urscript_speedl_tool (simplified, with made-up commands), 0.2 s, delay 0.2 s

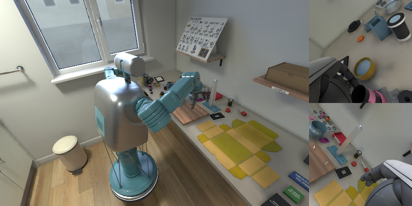R 218 499 692, 0 100 0, 80 0 60, 96, tips 15 -12 123, 21 106 124, 4 106 125. L -119 730 1431, 0 100 0, -79 0 -61, 15, tips 18 -26 106, 17 -67 108, 7 -44 63. Base. Camera 1541, -5 57 82, 100 9 0

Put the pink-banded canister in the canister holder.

right: speedl(in_tool([0.000, 0.000, 0.000, 0.00, 0.00, 0.00]), a=5)
right: rq_move(0)
right: set_thumb([0.000, 0.000, 0.000])
right: set_index([0.000, 0.000, 0.000])
right: set_middle([0.000, 0.000, 0.000])
left: speedl(in_tool([0.004, 0.001, 0.015, 0.00, 0.00, 0.00]), a=5)
left: rq_move(255)
left: set_thumb([0.000, 0.000, 0.000])
left: set_index([0.000, 0.000, 0.000])
left: set_middle([0.000, 0.000, 0.000])
set_base([0.000, 0.000, 0.00])
